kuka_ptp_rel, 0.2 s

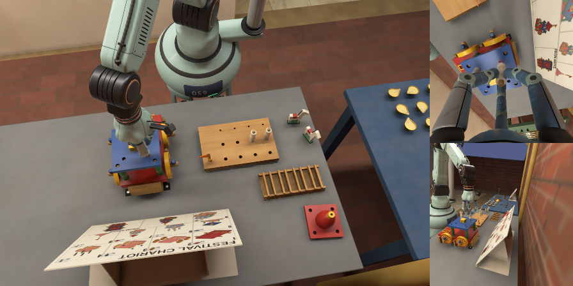R joints 28 10 108 5 55 19, 375 -199 229, 0 0 -100, 64 -76 0, 12, tips 0 -14 146, 11 7 146, -13 8 145. Torso joints 261. Base. Camera 777 -63 968, -45 6 -89, 15 99 -1

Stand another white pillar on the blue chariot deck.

PTP_REL {A1 -0.55, A2 -0.24, A3 0.47, A4 -0.82, A5 -0.59, A6 1.00}
GRIP(0.0)
